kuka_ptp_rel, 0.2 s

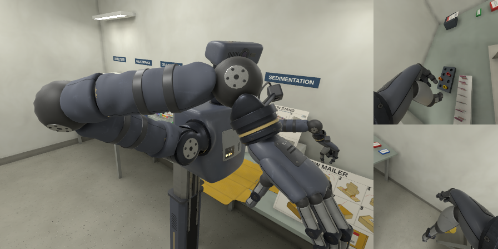R joints 9 120 21 118 109 -69 37, 424 -331 533, 0 0 -100, 100 0 0, 96, tips 15 -12 123, 21 106 124, 4 106 125, -13 107 122, -28 104 102. L joints -41 52 52 108 47 -68 29, 338 636 201, 0 0 -100, -76 -65 0, 15, tips 15 -26 125, 15 -68 125, 6 -44 74, -10 -40 66, -21 -39 60. Torso joints 813. Base. Camera 482 -610 777, -66 66 -36, 71 71 2

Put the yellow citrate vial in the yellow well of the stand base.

R: PTP_REL {A1 0.20, A2 -0.09, A3 -0.06, A4 0.10, A5 -0.01, A6 -0.10, A7 0.02}
L: PTP_REL {A1 1.93, A2 0.21, A3 -5.25, A4 -5.72, A5 0.17, A6 6.33, A7 -3.52}
L: GRIP(14.6)
